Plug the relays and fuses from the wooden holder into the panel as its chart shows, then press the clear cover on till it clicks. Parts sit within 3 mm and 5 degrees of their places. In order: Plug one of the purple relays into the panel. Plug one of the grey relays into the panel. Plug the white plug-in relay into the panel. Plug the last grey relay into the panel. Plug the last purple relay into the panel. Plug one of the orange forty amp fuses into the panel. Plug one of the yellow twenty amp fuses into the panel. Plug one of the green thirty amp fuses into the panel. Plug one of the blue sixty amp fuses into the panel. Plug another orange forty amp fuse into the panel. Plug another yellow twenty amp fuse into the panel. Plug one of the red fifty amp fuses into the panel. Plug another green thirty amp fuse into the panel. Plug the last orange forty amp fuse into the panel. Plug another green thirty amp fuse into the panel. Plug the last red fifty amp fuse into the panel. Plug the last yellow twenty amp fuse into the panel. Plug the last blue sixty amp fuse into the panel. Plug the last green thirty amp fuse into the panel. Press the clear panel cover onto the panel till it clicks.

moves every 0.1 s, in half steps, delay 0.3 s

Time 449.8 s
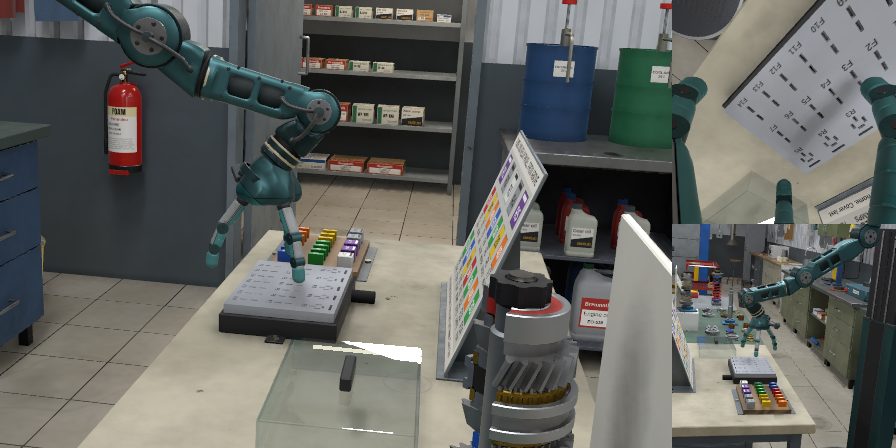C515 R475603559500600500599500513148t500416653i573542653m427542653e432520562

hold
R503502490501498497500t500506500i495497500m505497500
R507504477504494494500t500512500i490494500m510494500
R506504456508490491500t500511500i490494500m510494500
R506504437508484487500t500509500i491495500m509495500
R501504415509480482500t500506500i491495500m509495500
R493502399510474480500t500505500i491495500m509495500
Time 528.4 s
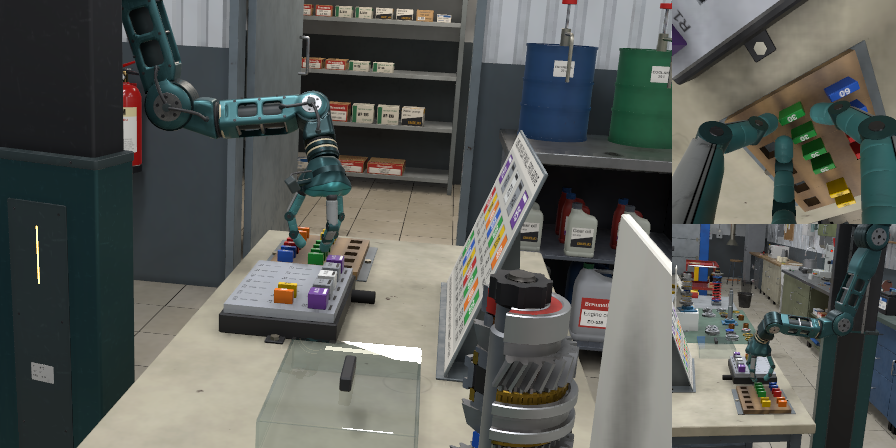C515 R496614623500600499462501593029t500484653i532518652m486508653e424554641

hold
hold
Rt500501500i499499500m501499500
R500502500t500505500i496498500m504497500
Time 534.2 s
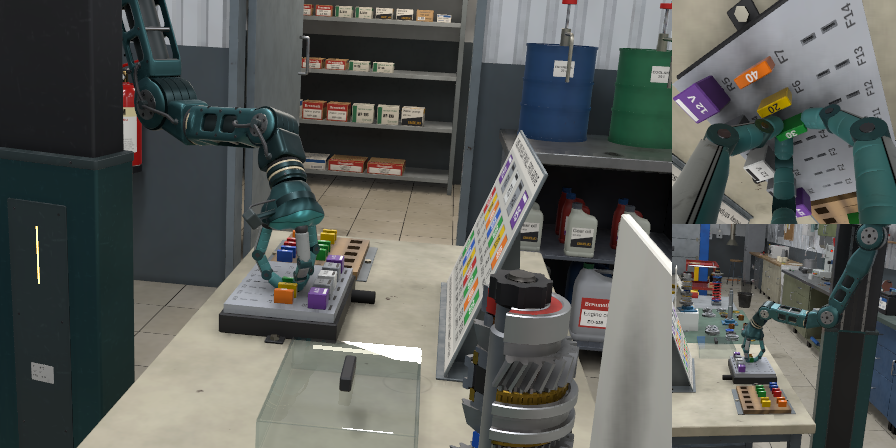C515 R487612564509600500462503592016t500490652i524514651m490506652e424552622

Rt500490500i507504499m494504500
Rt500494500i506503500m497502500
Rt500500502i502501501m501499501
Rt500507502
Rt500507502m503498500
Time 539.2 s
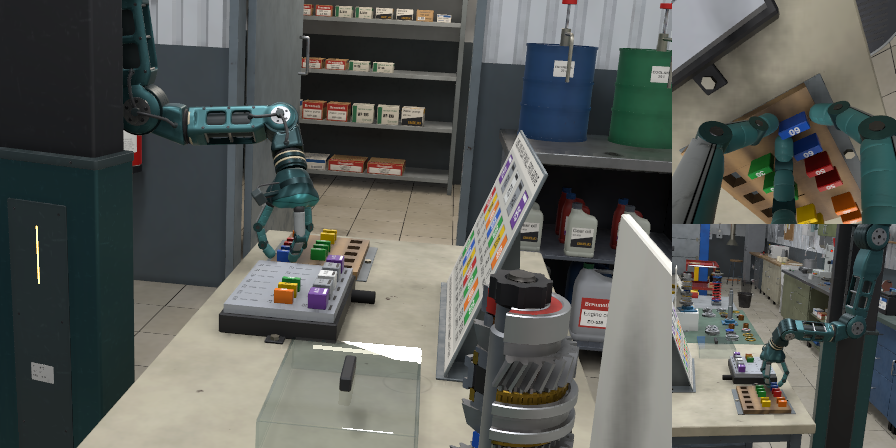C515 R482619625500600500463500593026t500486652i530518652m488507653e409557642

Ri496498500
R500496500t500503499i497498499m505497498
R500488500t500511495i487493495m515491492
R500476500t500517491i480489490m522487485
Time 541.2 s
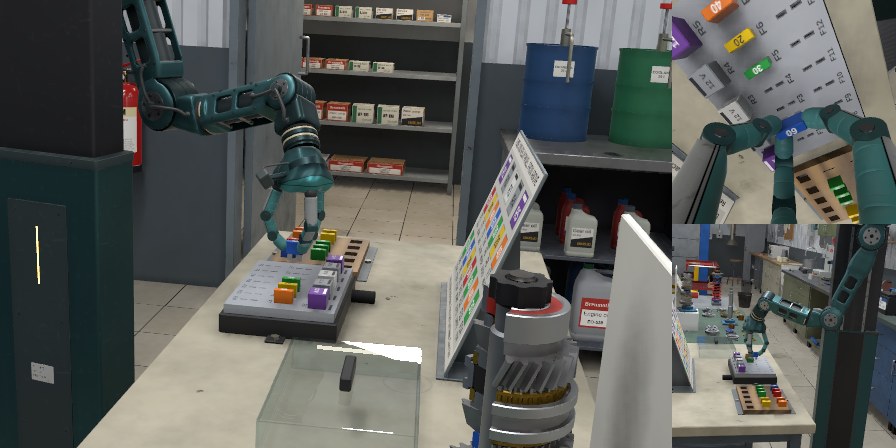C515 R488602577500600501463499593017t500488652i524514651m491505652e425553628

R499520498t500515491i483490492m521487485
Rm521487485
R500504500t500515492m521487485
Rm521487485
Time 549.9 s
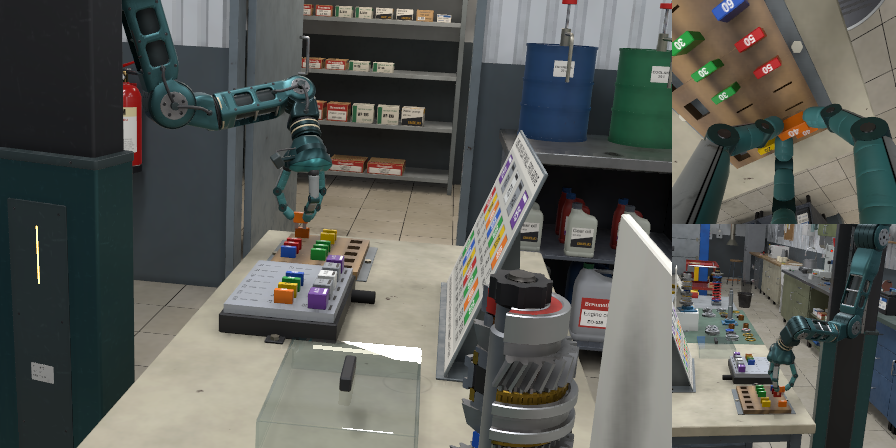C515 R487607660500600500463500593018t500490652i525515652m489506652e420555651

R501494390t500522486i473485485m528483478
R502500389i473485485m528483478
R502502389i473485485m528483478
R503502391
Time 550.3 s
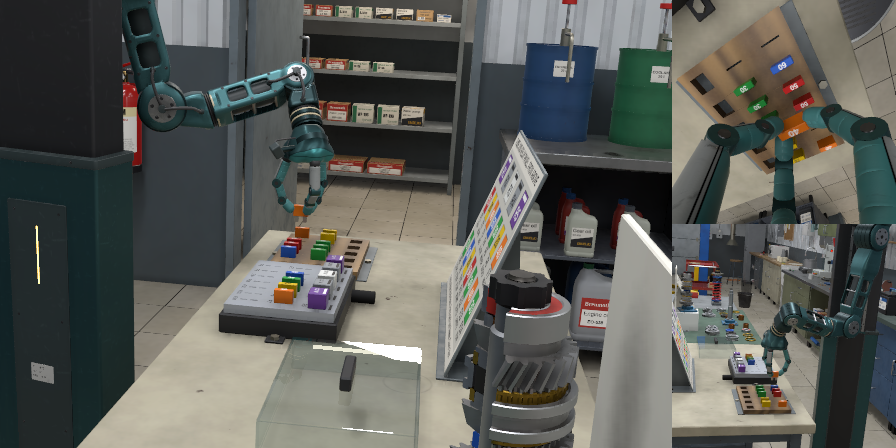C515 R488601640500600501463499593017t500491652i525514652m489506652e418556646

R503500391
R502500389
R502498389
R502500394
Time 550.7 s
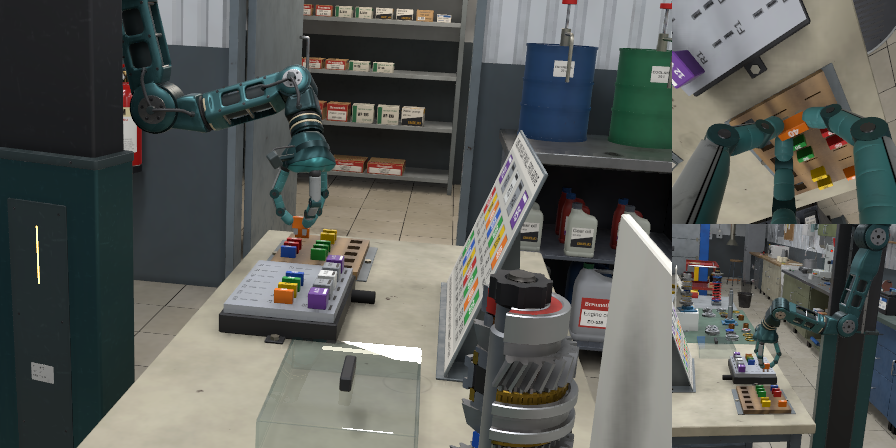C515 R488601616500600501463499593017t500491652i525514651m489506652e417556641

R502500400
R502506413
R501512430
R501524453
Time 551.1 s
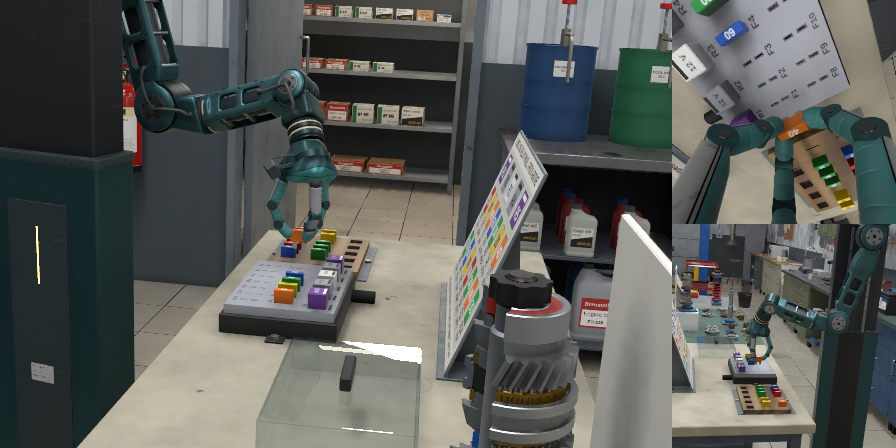C515 R489601593500600501463499593017t500491652i525514651m489506652e421554634

R499530473
R501526489t499522487i473486486m528482478
R501518497t499519489i475487488m525484481
Rt499515492i481491492m520486486
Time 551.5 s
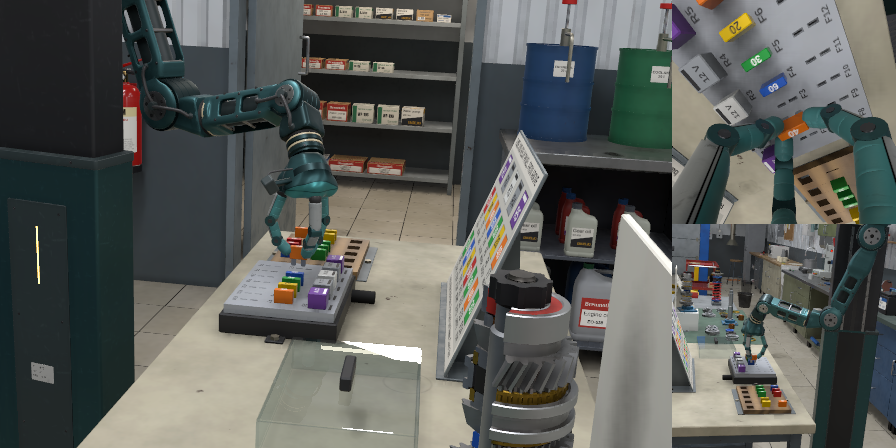C515 R489605580500600501463499593017t500491652i525514651m489506652e425553628

Rt499515492i481491492m520486486
Rt499515492i481491492m520486486
Rt499516492i480491492m520486486
R498502501t499516492i480491492m520486486
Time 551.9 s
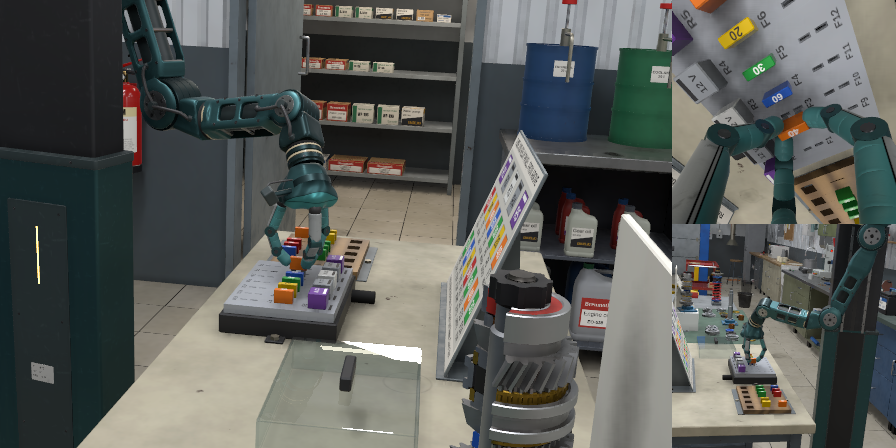C515 R489608579500600500463500593018t500490652i525514652m489506652e426552628

R498504501499500496500t499516491i480491491m520486486
R496506499500500494500t499516491i480491491m520486486
R497508499t499516491i480491491m520486486
R499510498t499516491i480491491m520486486
R500510500t499516491i480491491m520486486
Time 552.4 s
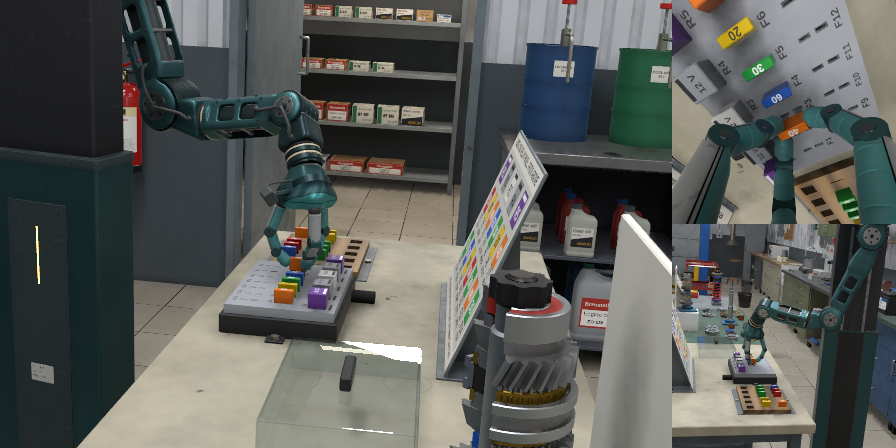C515 R489608579501600500463500593018t500490652i525515652m489506652e425553628

R498512501t499516491i480491492m520486486
R499514503499500498500t499518489i477489489m523484483
R497516503501500496500t499520488i475488488m525483481
R496516501501500496500t499522486i472486485m528481477
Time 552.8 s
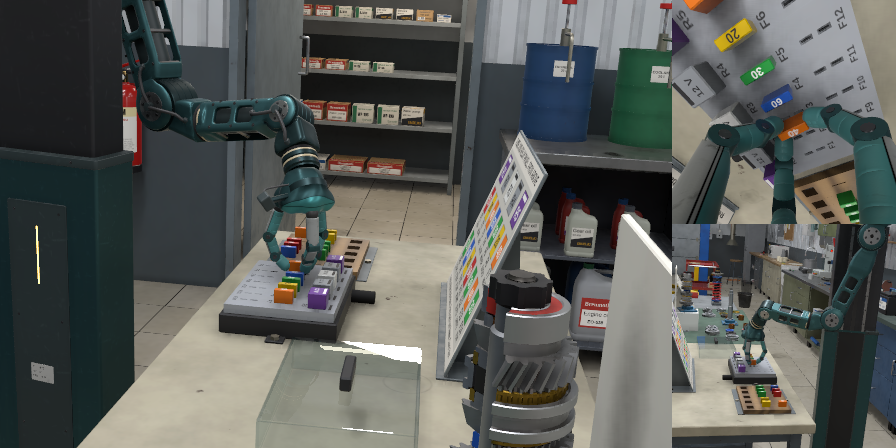C515 R489610578503600500463501593018t500490652i525514652m489506652e424553628

R496518501501500496500t499522487i472487486m528481478
R497520503499500496500t499521486i473487486m528481477
R497522503499500496500t499521486i473487487m527481478
R499522503t499522486i474487487m528481477
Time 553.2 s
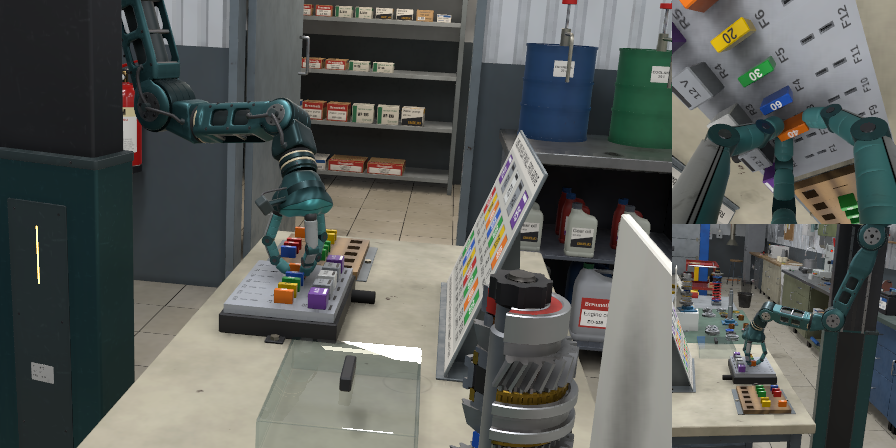C515 R489611578506600500463502593017t500491652i525514651m489506652e423553629

R498516501t499522487i474488488m528481478
R498512501t499522487i474488488m527481478
R499506503501500504500t499522487i474488488m527481478
R501502502502500506500t499522486i474488488m528481477
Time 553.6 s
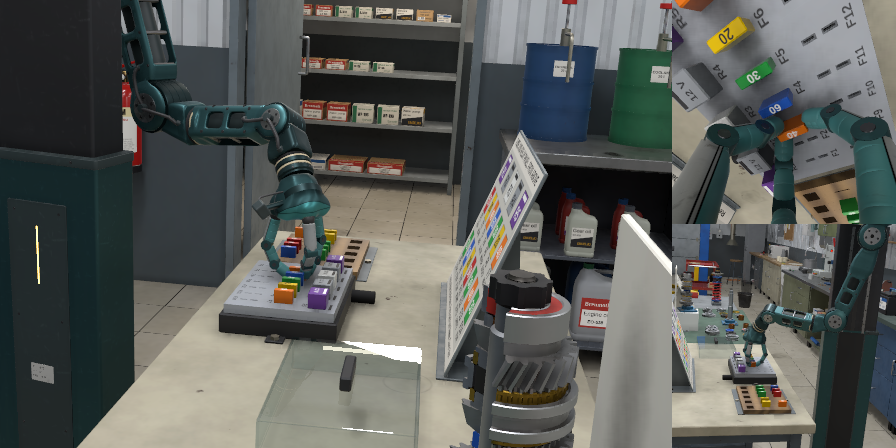C515 R489612579509600499463504593017t500491652i524514650m489506652e421554629

R500500500502500506500t498522486i475488488m528481477
Rt498522486i474488488m528481477
Rt498522486i474488488m528480477
Rt498517491i481492493m522483484
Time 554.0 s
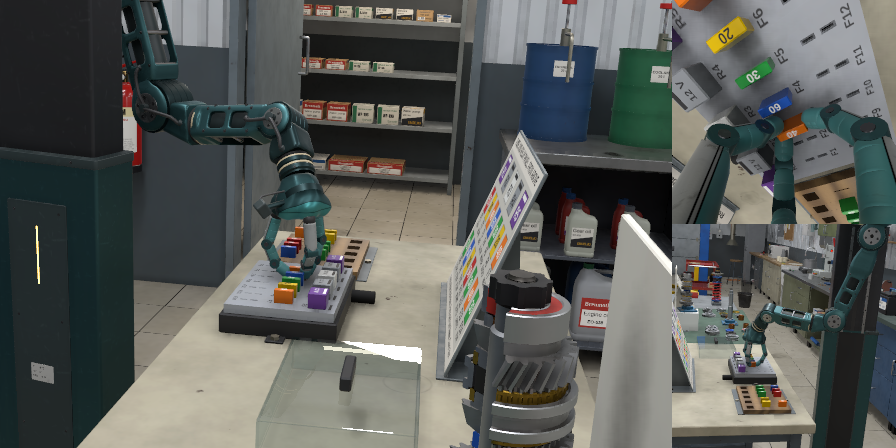C515 R489612579507600500463503593017t500491652i524514651m489506652e422554629

Rt498516491i483493494m521484485
Rt500498499i503502499m504496496
Rt500492500i507504499m494504500
Rt500491499i506503498
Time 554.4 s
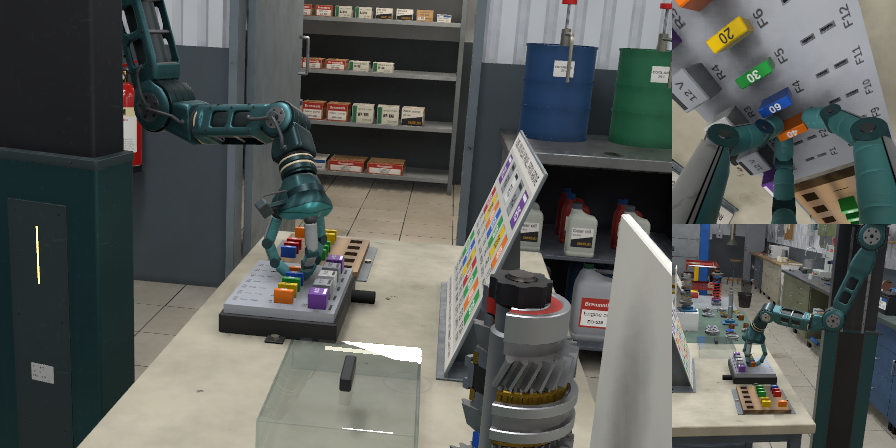C515 R489612579505600500463502593017t500490652i524514651m489506652e423553629

R500500500t500491499i508505499m493504499
Rt500495500i504503500m498501500
Rt500500502i502501501m502499500
Rt500507503
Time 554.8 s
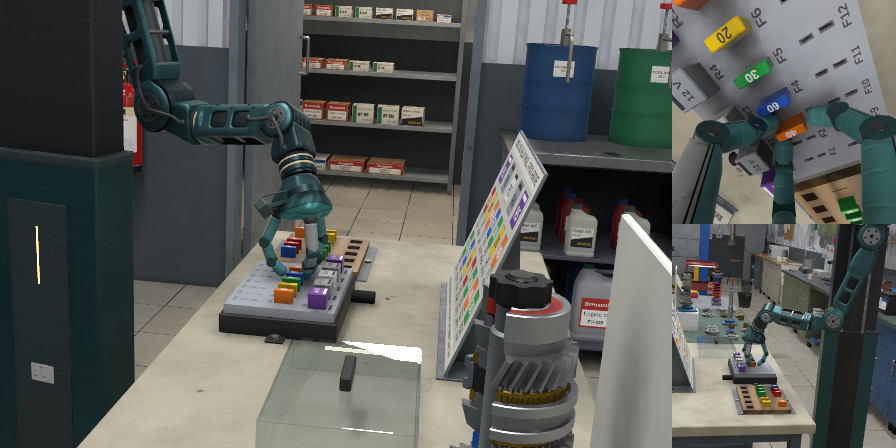C515 R489612579505600500463502593029t500484651i530517650m484509652e422553629

Rt500507502i499499501
Rt500508501m502499500
Rt500506499
Rt500504498
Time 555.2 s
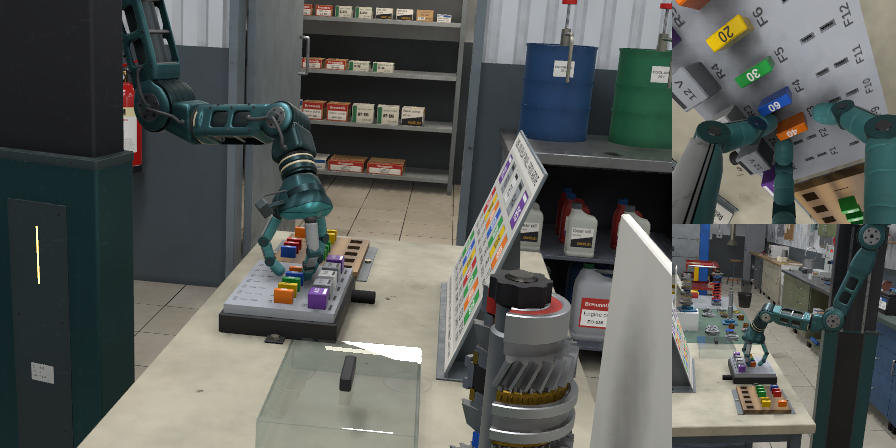C515 R489612579505600500463502593031t500485653i533519650m485509651e423553629

Rt500500496
Rt500494498
Rt500492498
Rt500493499
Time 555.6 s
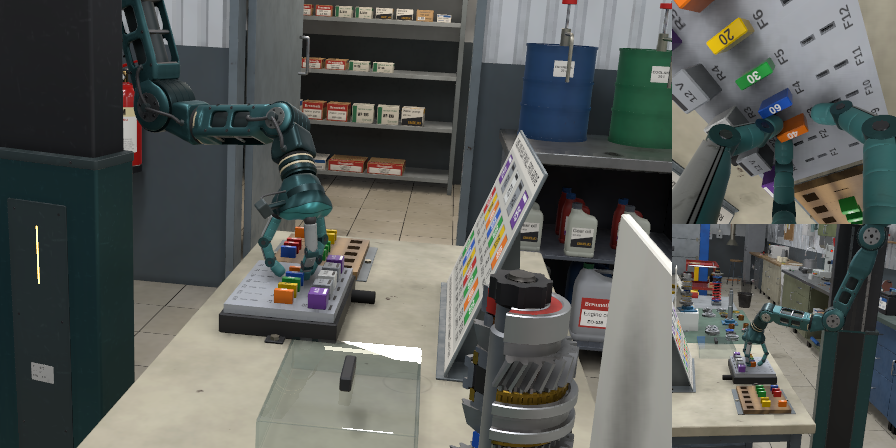C515 R489612578505600500463502593026t500490653i532519651m486508652e423553629

R500496500t500496501
R499488498t500501503
R500474500t500507502
R499460504t500507502
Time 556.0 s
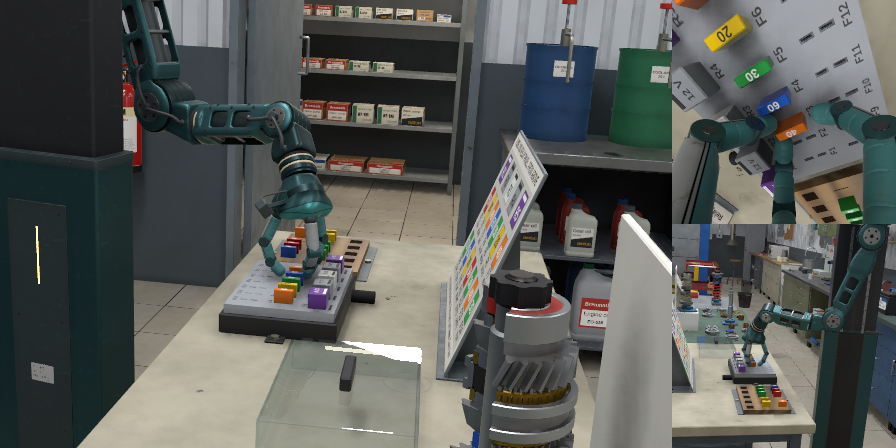C515 R489612579505600500463502593031t500483650i532519651m486508652e423553629

R505456526t500503501i500500501m500500501
R509464556501500502500t500498500
R514476584t500496499
R515490599501500502500
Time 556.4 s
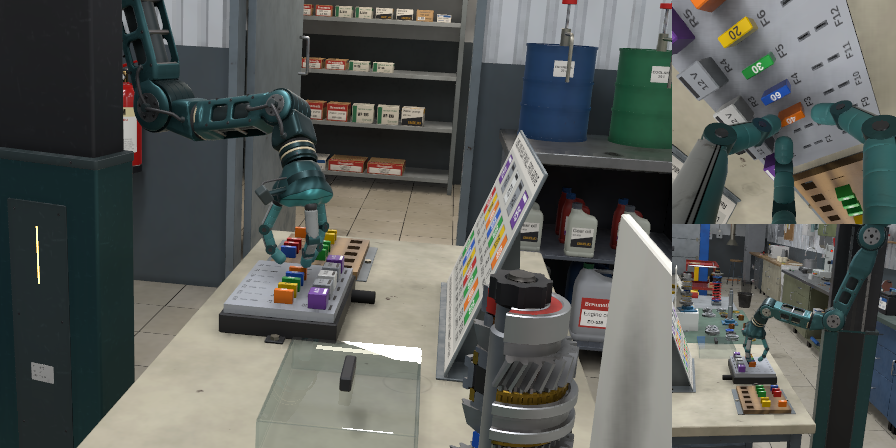C515 R489606580506600500463502593027t500488653i532519651m486508652e422554629

R516498604501500502500
R517502606
R519502606501500504500
R518500604
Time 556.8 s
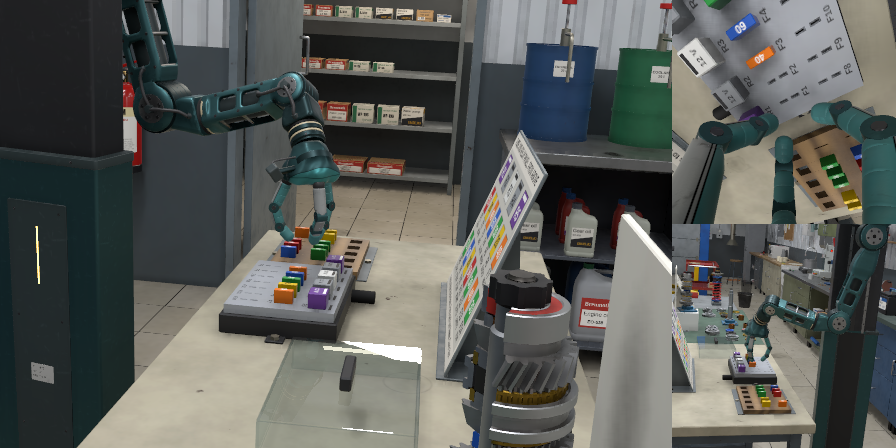C515 R492601598505600499463502593029t500485652i532519652m486508652e421555634

R518500604
R517500606501500502500
R517500606501500504500
R517500606
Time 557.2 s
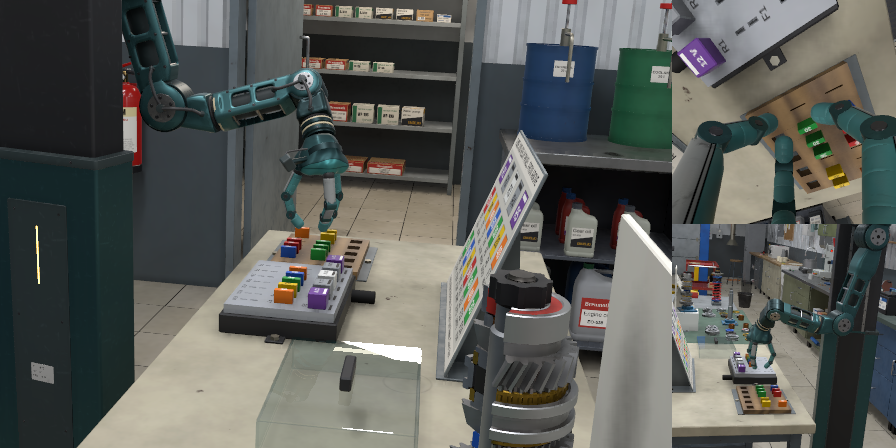C515 R495602620503600499463502593030t500484652i532519652m486508652e422555640

R516502602
R516506596503500501500
R513518580
R510536560
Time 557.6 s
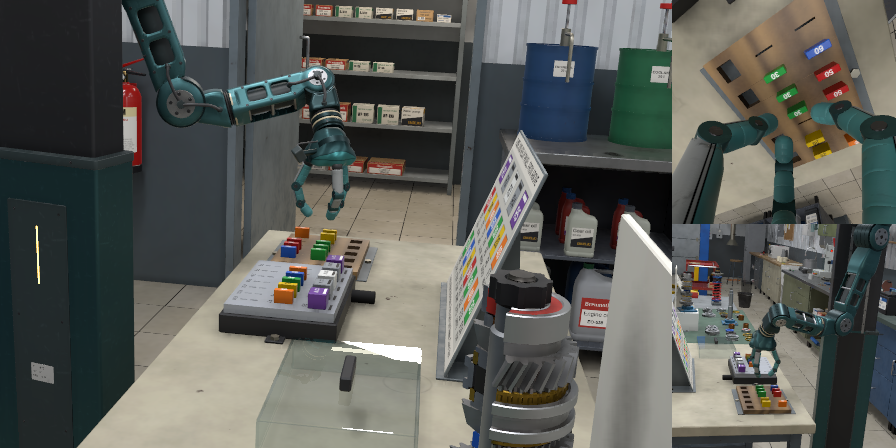C515 R499602643501600499463501593030t500484652i532519652m486508652e427553646

R506548536501500502500
R503550516
R501546504
R499538498
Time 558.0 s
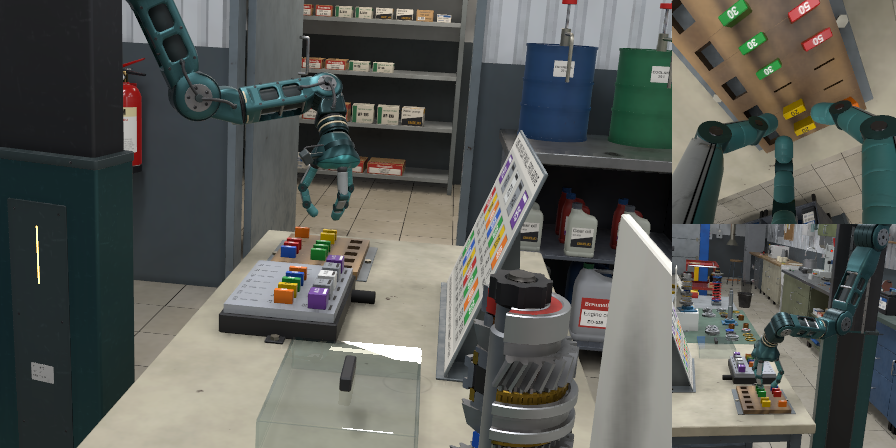C515 R501607659501600499463501593030t500484652i532519652m486508652e432551653

R499528498
R500518500
R500508500
R500502500
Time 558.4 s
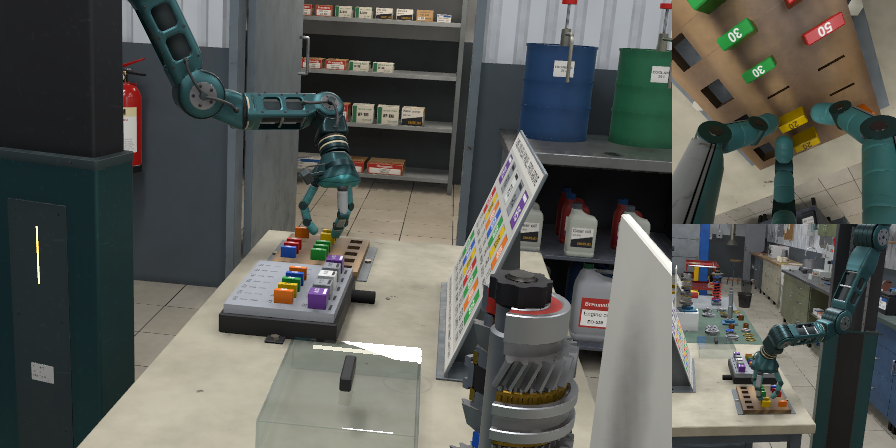C515 R501617660500600500463500593030t500484652i532519652m486508652e434550654

hold
hold
R500500500t500504500i497498501m504497500
hold
Rt500504500i496498500m505497500
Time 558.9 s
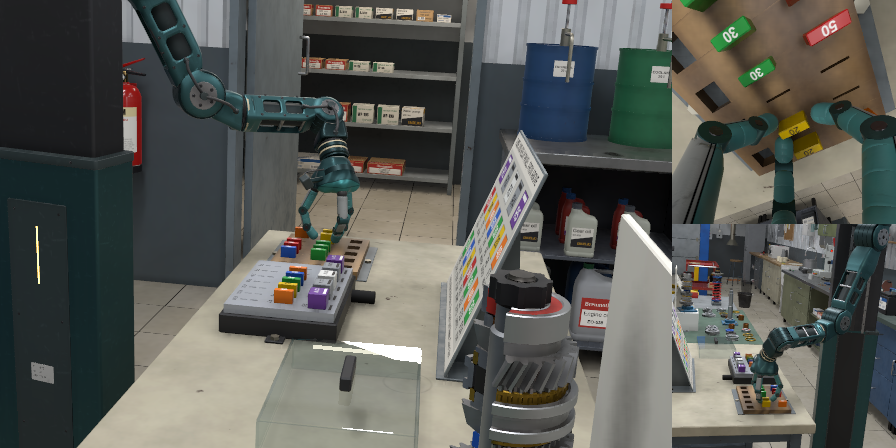C515 R502618660500600500463500593030t500484652i532519652m486508652e434550654

Rt500499500i495497500m501500500
R500502500t500499500i495497500
R500500500t500501500i499500500m503498499
R500492500t500510495i489494495m514492492
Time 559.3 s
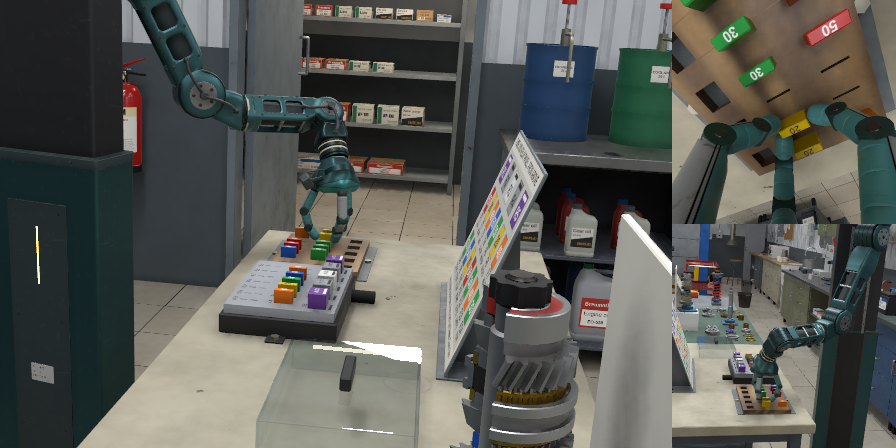C515 R502618660500600500463500593023t500487653i529517653m489506653e434550654

R500484500t500517491i481489491m522487486
R500468500t500517490i480488490m522487485
R499452496i481489491
R495440480i482489492
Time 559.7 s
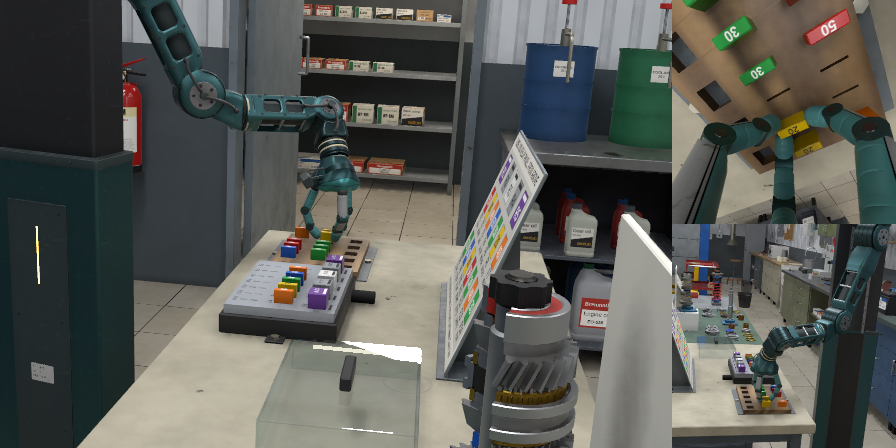C515 R502617660500600500463500593019t500488652i526515652m490506653e434550654

R493436460t500518490i479488490m524486483
R489450432t500520488i477486488m526485480
R485470406t500523486i474485486m528483477
R482486390
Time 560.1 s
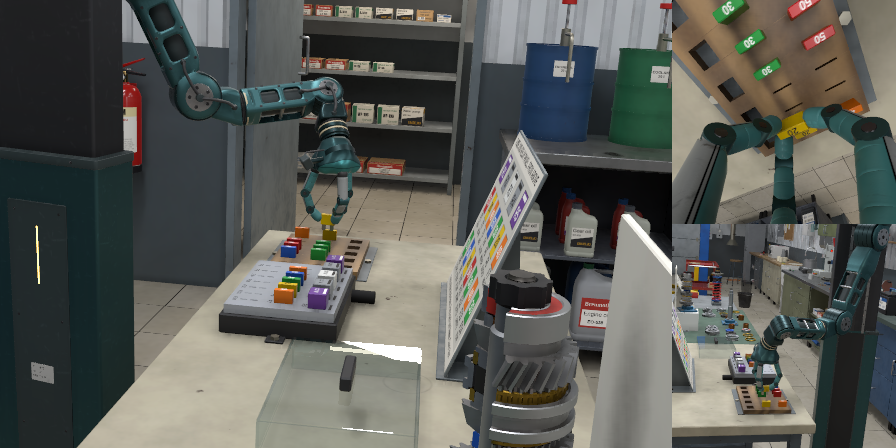C515 R501607657500600500463500593018t500488652i525515651m490506653e432550653

R483496388
R483500388
R482500390
R482500390
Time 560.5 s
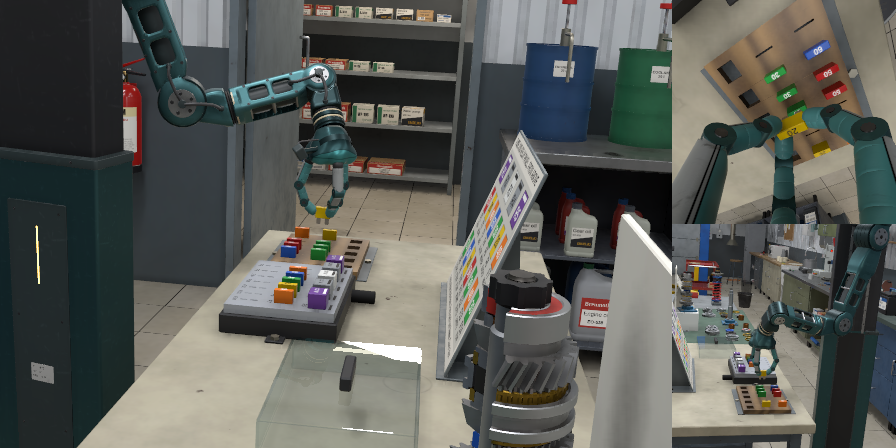C515 R498601637500600500463500593017t500489652i525514651m491505652e427553646

R482500390
R484500391
R485500395
R486506408
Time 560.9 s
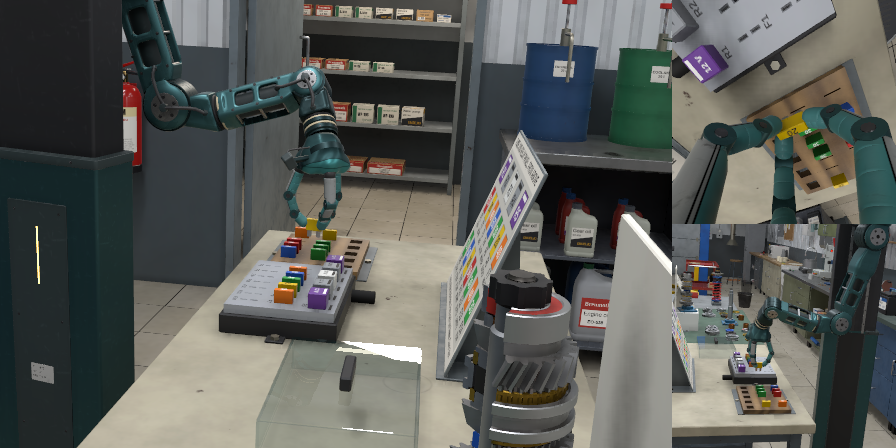C515 R494601613500600500463500593017t500489652i525514651m491505652e424554639

R487514424
R491524450
R495530472
R498528488t500520488i478487489m526484480
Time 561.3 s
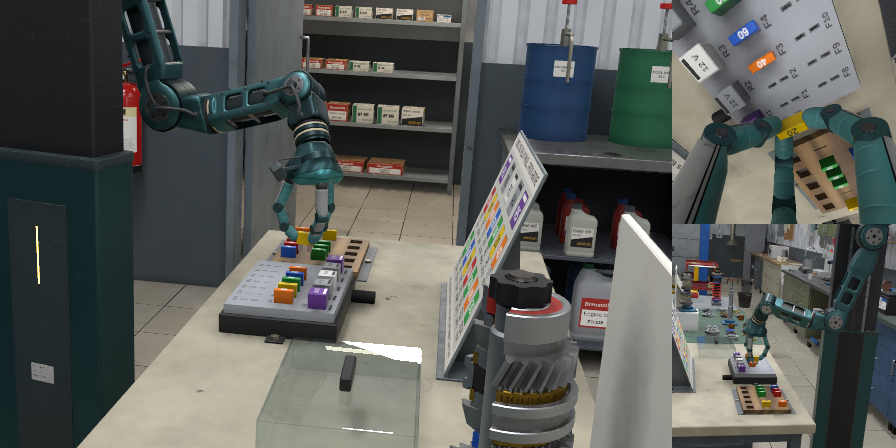C515 R491602592500600500463500593017t500489652i525514651m491505652e424554633

R499520496t500516491i483490493m521487485
Rm521487485
R501502502i483490493m521487485
Rm521487485
